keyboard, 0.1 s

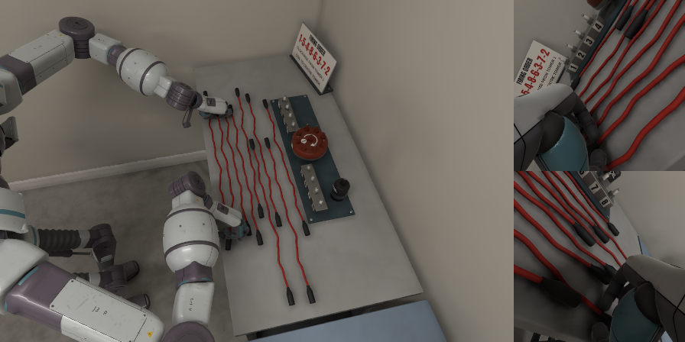R -97 1033 373, -3 91 -41, 100 -1 -9, 9, tips 24 37 133, 26 78 134, 8 55 93. L -174 1032 924, -7 91 40, -98 1 -20, 5, tips 24 -40 133, 26 -77 135, 9 -54 93. Base. Camera 1835, 0 85 53, 100 0 0

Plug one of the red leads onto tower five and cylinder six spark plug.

-
